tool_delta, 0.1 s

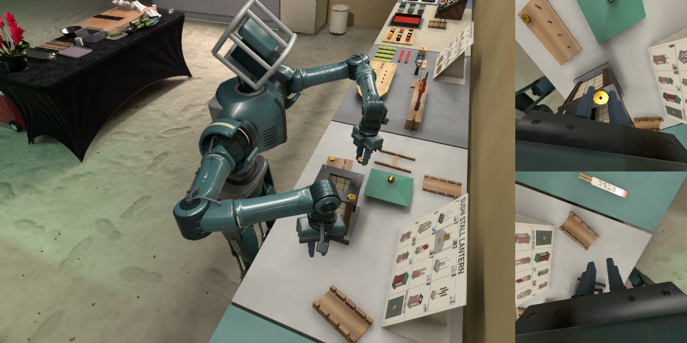R 130 766 541, 0 100 1, -99 0 -11, 21. L 352 808 967, -1 100 0, 41 1 -91, 25. Base. Camera 1086, -2 66 75, 100 4 0

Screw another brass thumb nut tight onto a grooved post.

R500500500 L482522501499501481475 B500500500
